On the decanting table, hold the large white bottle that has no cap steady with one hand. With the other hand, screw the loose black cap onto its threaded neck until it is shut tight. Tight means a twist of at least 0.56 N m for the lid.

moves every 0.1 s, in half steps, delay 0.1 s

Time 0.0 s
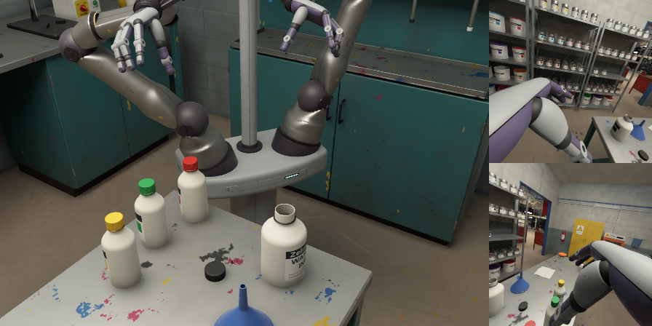C532 R449590492527578444459457420106t516488636i528615637m505616638r482616634 L537596537478565428409513540106t517512636i528385637m505384638r482384634

hold
R503502496503502504500t500506501i499494501m500494500r501494500 L501504490498498498500
R508504489507504509500t500511501i499489501m500488500r501488500 L502508472495494495500
R513506479512504516500t500511501i499487500m500488500r501488500 L502514454491490493500
R518510472517504520500t500512500i499490500m500488500r501489500 L502520438487490488500
R526516459525502523500t500511500i499490500m500488500r501489500 L505526420484490486500
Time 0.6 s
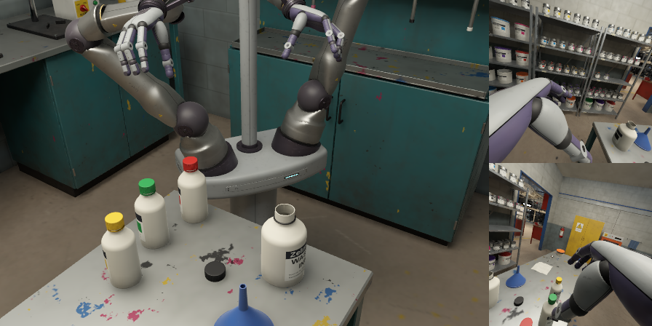C532 R452592488516586451462460417085t517501637i527601638m505603638r484603634 L537599527486562422408521533106t517512636i528385637m505384638r482384634

R532524444533500527500t500507500i500496500m500494500r501494500 L505532404480490485500
R537534430537492527500t500508500i500494500m500497500r501494500 L506536394478494485500
R541542421539484523500t500501500i500499500m500498500r500498500 L506540390478498485500
R542548415538474517500t500503500i500496500m500496500r500497500 L507544386477504489500
R544554411535466511500t500510500i500495500m500496500 L507546386478510495500
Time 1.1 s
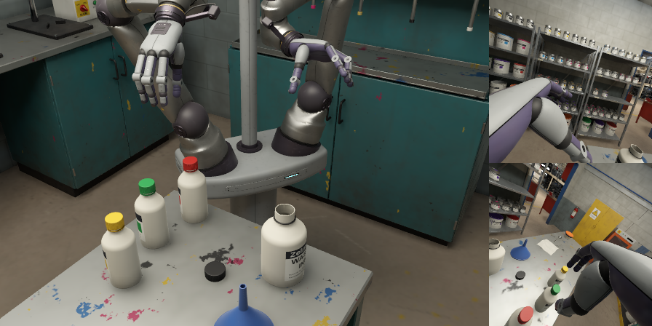C532 R461602470498599485479485403068t517509637i526594638m505594638r484594634 L540608498496547412411538524106t517512636i528385637m506384638r482384634

R543558415527460506500t501523498i499487499m500493499 L506548390480516499500
R541564419522454503500t500501500i500499500m500499500 L506550390481520504500
R538566424514452498500t500492500i500503500m500501500 L506554392485524508500
R536568428507450495500 L506560392488528513500
R533570436501450494500 L501564397493534519500
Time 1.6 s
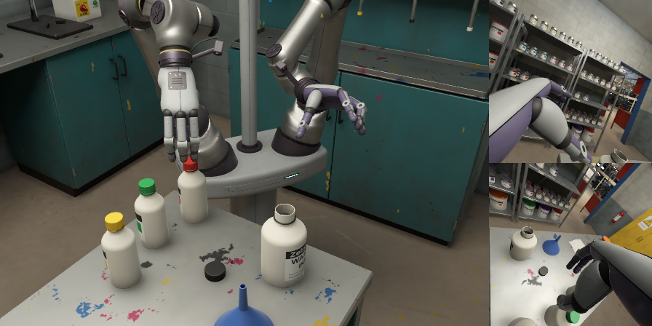C532 R472620449498600503522504402062t517513637i526591638m506592638r484593634 L540622467475533409415538537106t517512636i528385637m505384638r482384634

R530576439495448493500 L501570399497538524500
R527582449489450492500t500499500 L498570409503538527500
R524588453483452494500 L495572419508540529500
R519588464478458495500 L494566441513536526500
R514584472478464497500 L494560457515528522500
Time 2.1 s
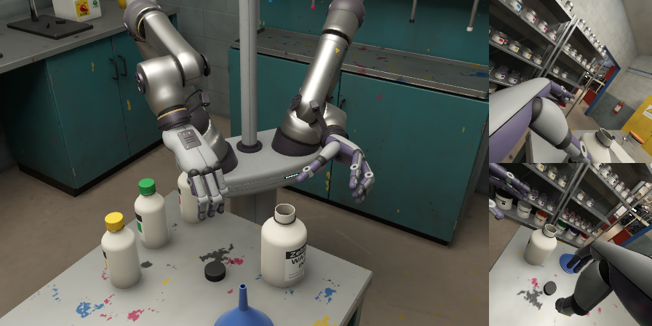C532 R479643434503600492562492422064t517511637i526592638m505592638r484593634 L538642445438526426427515567106t517512636i528385637m505384638r482384634

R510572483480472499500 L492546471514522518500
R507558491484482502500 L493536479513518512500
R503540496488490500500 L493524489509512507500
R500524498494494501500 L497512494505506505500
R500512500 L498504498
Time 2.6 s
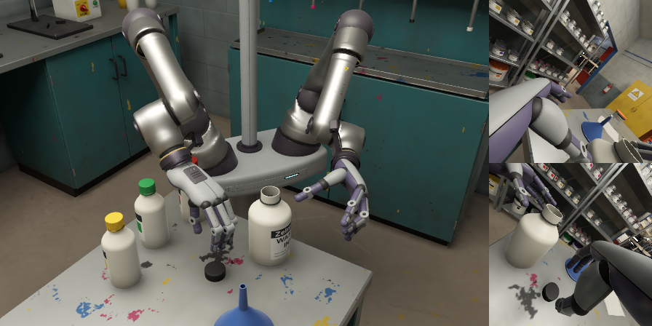C532 R480657431504598480574484435064t517511637i526592638m505592638r484593634 L535651440425526439437500578106t517512636i528385637m505384638r482384634

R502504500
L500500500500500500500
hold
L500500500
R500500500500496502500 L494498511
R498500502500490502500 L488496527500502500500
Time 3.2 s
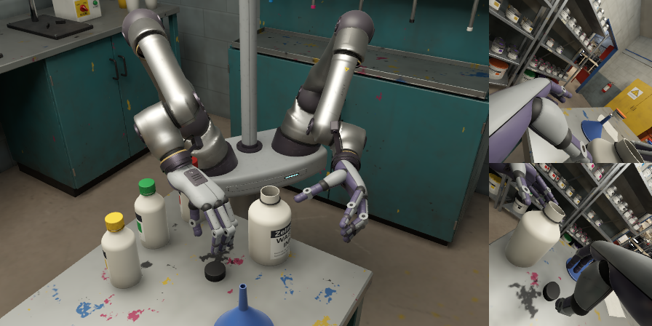C532 R480658431503598480575484436064t517511637i526592638m505592638r484593634 L535651441425526439437500578106t517512636i528385637m506384638r482384634

R496502501499486504500 L478494545
R494502501499480504500 L468494562502504500500
R496504501499480504500 L468500560
R498504502500482502500 L469510548500500500500
R500502500500488502500 L478516529498498500500
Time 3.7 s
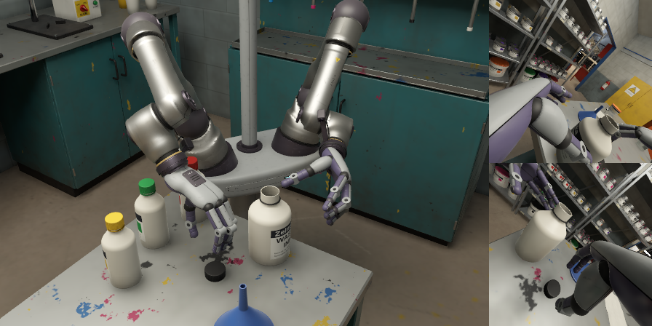C532 R479658431503598480585486449064t517511637i526592638m505592638r484593634 L527651455424526441438500579106t517512636i528385637m505384638r482384634

R498500500500494500500 L487514510
R500500500500496500500 L494508501500498500500
hold
L500502500
hold
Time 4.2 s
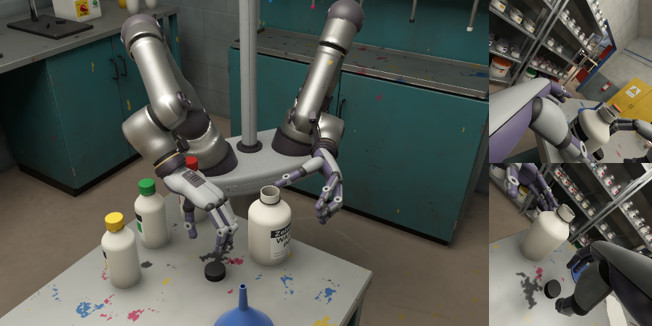C532 R479658431504598479587487452064t517511637i526592638m505592638r484593634 L526653457425526439437500578106t517512636i528385637m506384638r482384634

hold
R501506496502500500500 L495504495
R503514492504500501500 L485512488
R506524489506502501500 L477518479
R508530485508502501500 L467520473
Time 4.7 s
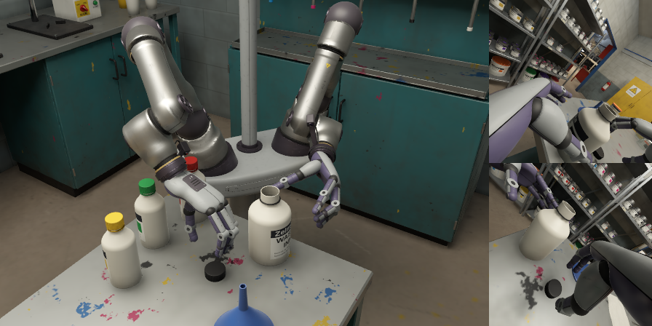C532 R480661430503598482587488451064t517511637i526592638m505592638r484593634 L523655454425526439437500578106t517512636i528385637m506384638r482384634

R508538485512502502500 L458522468
R506544485514504502500 L452522463
R506544489514504502500 L455520462
R503538492514504502500 L458516466
R503530496512502504500 L469512476
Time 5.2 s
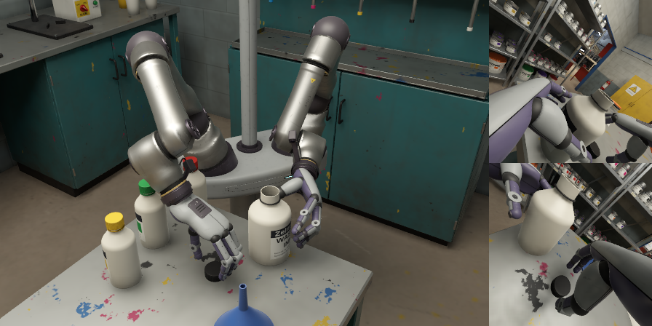C532 R482672427501600495585496448064t517511637i526592638m505592638r484593634 L511661445425526439437500578106t517512636i528385637m506384638r482384634

R500524498510502503500 L474510480
R500516498506502501500 L483506488
R498508498 L491502493
hold
R500502500
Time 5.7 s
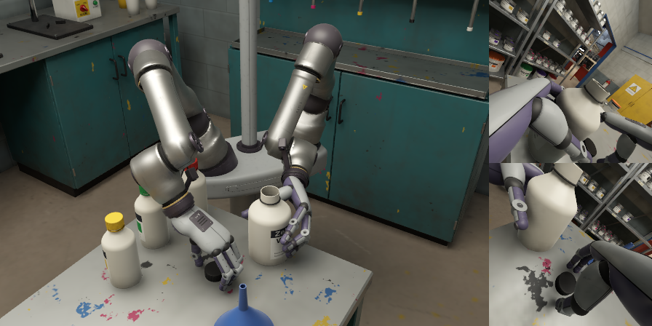C532 R481676427500600499585500447064t517511637i526592638m506592638r484593634 L507662442425526439437500578106t517512636i528385637m506384638r482384634

L500502500
hold
Rm500499500 L500500500m500501500r500501500
R500500500502498500500t500506500i499494500m500494500r501494500 Lt500495501i500505501m500505500r500505500
R502500500502496500500t500511500i499489500m500488500r501488500
R502502500500496500500t500512500i499488500m500488500r501488500 Li499506501m500505500r500505500
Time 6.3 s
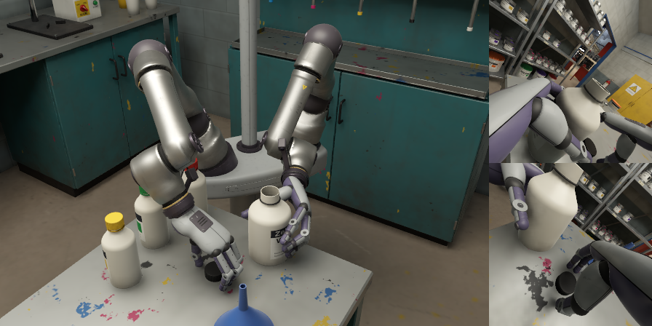C532 R482676427500600500585500448059t517514637i526589638m506589638r485590634 L507662442425526439437500578106t517510636i528388638m506387638r483387634

R500502500498496500500t500511500i499488500m500488500r501488500 Lt500494500i500504500m500505500r500505500
R498500500500496500500t500510500i499489500m500489500r501489500 Li500504500m500505500r500505500
R500500500t500502500i500499500m500495500r501494500 Lt500495500i500503500m500505500r500505500
R500492500500498500500t501507498i500495498m500499499r500495500 Lt500495500i500504500m500505500r500505500
R500480502498498500500t502522494i499488496m500496497 Lt500495500m500505500r500505500
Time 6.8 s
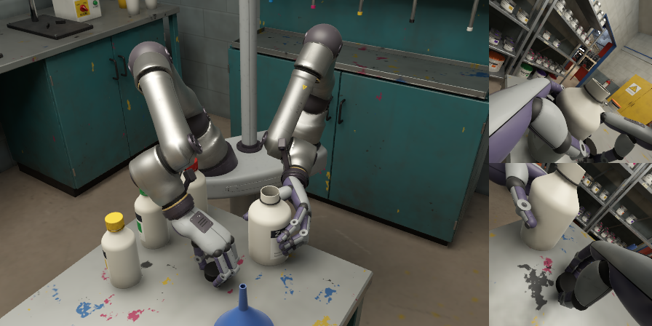C532 R482677427500600500587500450038t517522638i525577639m506576639r486574634 L507662442425526439437500578091t517502637i527394638m505395638r483394634

R502462502494498497500t503534489i498481494m500492496 Lt500495500i500503500m500505500r500505500
R502448502491498495500t503534489i498479494m500490496 Lt500495500i500503500m500505500r500505500
R503438504485496494500t503534489i498477494m500488496r500499500 Lt499500500i500499500m500505500r500505500
R505434509477490491500i498477493 Lt500492501i500502500m500502500r500501500
R507430511473486490500 Lt500477500i499510501m500505500r500503500
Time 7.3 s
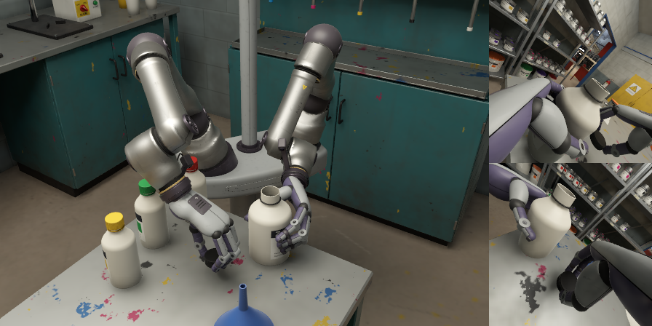C532 R482664427504599490588492454035t516526636i525577638m506577638r486571634 L507662442425526439437500578084t517499637i527397638m505400638r484400634

R509432511471486490500 Lt502463497i499519501m500509499r500505500
R514430516473480492500 Lt501462496i499520501m500511499
R520422519480474499500 Lt501462495i499520500m500513499r500507500
R526424520487470504500
R532430520493468509500
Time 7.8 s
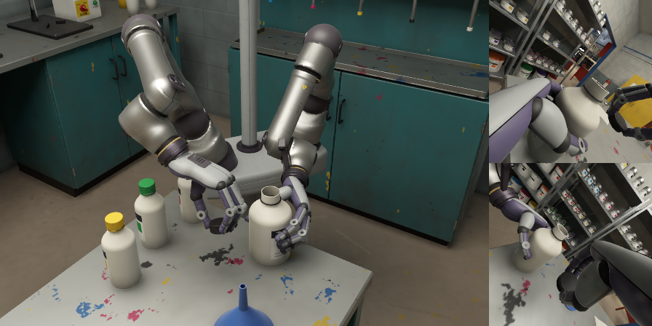C532 R487643431513594469595479475035t516526637i525577638m505577638r486571634 L507662442425526439437500578079t517495637i527400638m505400638r484399634

R533442523498468512500
R535454523504468513500
R534466521506468513500
R538474521508468513500
R538482521510468513500
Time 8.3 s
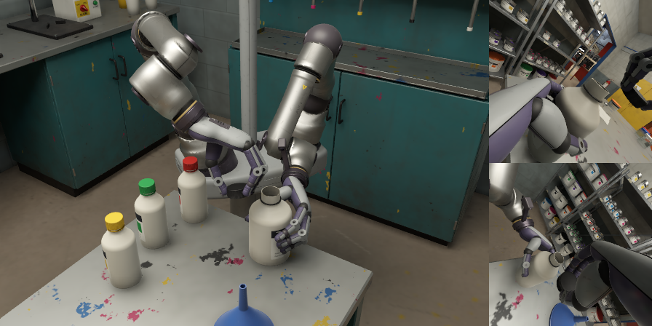C532 R496630437511596473599490506035t516526637i525577638m505577638r486571634 L507662442425526439437500578079t517495637i527400638m506401638r484400634

R536492521511470511500
R534500521511472510500t505534489
R532506518509476507500
R528512516507482507500
R522512515503486504500
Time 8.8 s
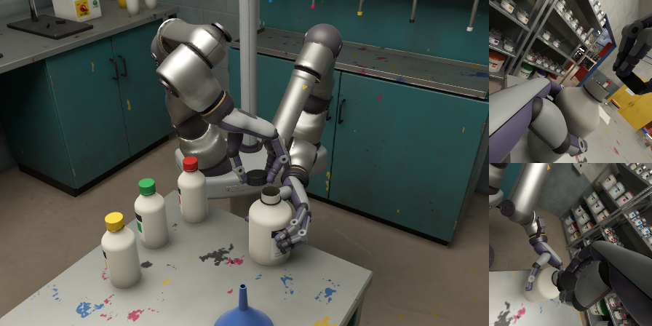C532 R505629443507598484595498531035t516526637i525577638m506577638r486571634 L507662442425526439437500578079t517495637i527400638m506401638r484400634

R515512510502490502500
R507508505
hold
hold
hold
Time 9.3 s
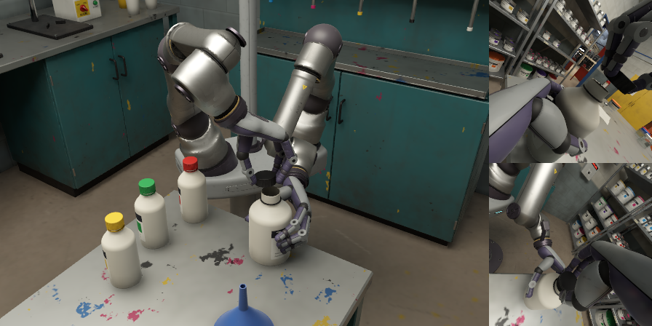C532 R508631445506599486593500536035t516526637i525577638m505577638r486571634 L507662442425526439437500578079t517495637i527400638m505401638r484400634

R502502498
R506504499
R508508499
R508508499
R508508499
R508508499
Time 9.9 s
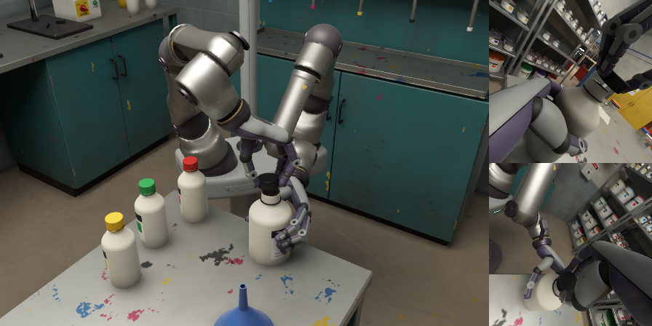C532 R510633445506599486593499536035t516526637i525577638m505577638r486571634 L507662442425526439437500578079t517495637i527400638m505401638r484400634

R506508499
R504510499
R502510500
R500510498
R501506492504500501500
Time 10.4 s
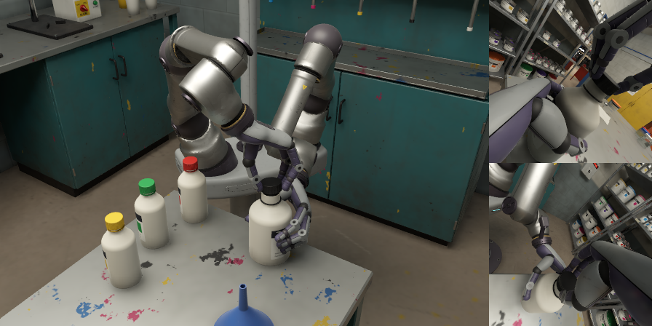C532 R511635445506599486593499536035t516526637i525577638m505577638r486571634 L507662442425526439437500578079t517495637i527400638m506401638r484400634

R503506490508500503500
R505510493513500506500
R503510494515500506500
R503510496515500506500 L500500498
R500508498513500506500
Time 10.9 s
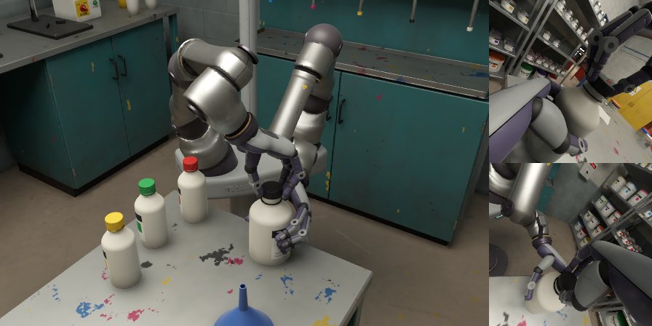C532 R511637443502600497593500536035t517526637i525577638m505576638r486571634 L507662442425526439437500578079t517495637i527400638m505401638r484400634

R500510498
R500510500
R500510502
R500500500 L500500500
hold
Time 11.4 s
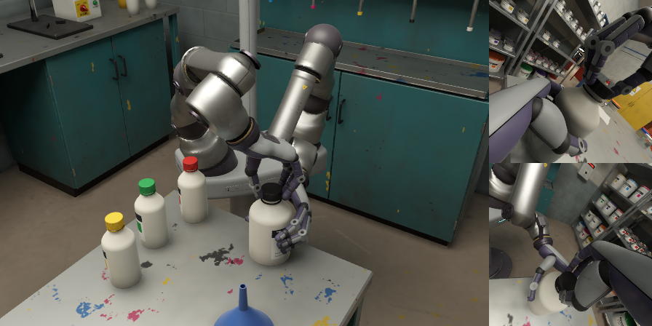C532 R511638443500600500593500536035t516525637i525577638m506576638r486571634 L507662442425526439437500578079t517495637i527400638m506401638r484400634

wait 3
Rt506534488
hold
R502502500500512500500
R500502502500534500500
R500502502500556500500
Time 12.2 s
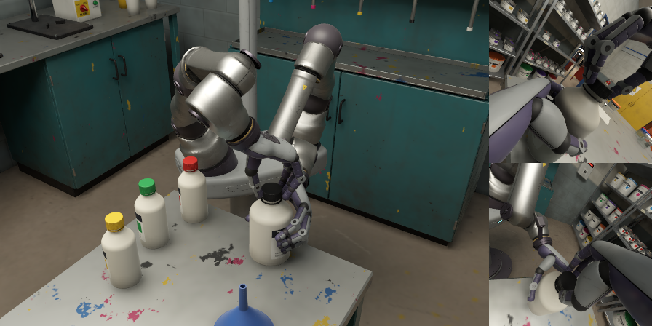C532 R511638443500600500597500525034t517526637i525577638m505576638r486571634 L507662442425526439437500578079t517495637i527400638m505401638r484400634

R500504502500576500500
R500504502500588502500
R500504502498592502500
R500504502498590502500
R497504504498580500500
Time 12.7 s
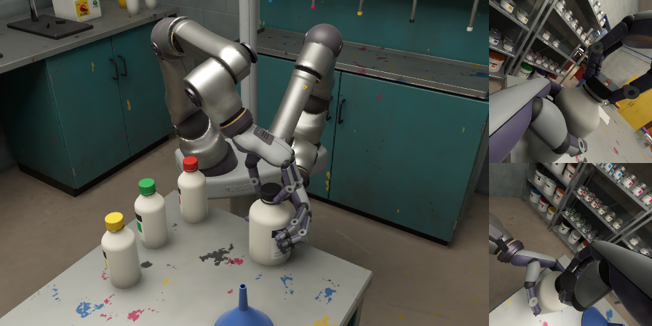C532 R511638443499600500590501456034t517526637i525577638m505576638r486571634 L507662442425526439437500578079t516495637i527400638m506401638r484400634

R499506504498572500500
R500506502500570502500t504533489m500488496
R502504502500570502500
R502504502498568502500
R501504504500576502500 Lt503462495i499518500m500511498r500507500
